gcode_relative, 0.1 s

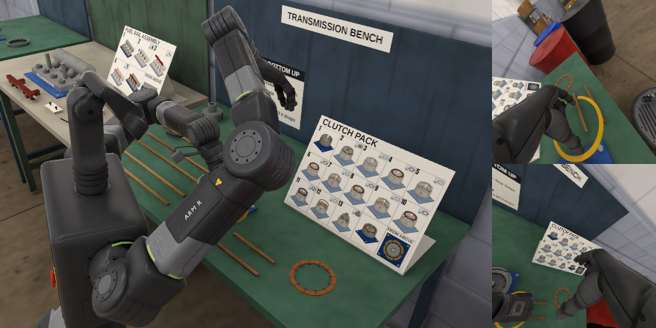R 434 49 1272, -1 0 -100, 100 0 -1, 96, tips 15 -12 123, 21 106 124, 4 106 125, -13 107 122, -28 104 102. L 353 80 967, 0 -1 -100, -34 94 -1, 56, tips 1 8 122, 18 -85 127, 5 -41 64, -10 -38 59, -21 -38 55. Base. Camera -8 -758 1713, 37 75 -55, 90 -43 2

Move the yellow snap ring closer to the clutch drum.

T2 G91 G1 X-7.8 Y21.3 Z2.7 A-0.2 B-0.2 C-3.3 S92.8
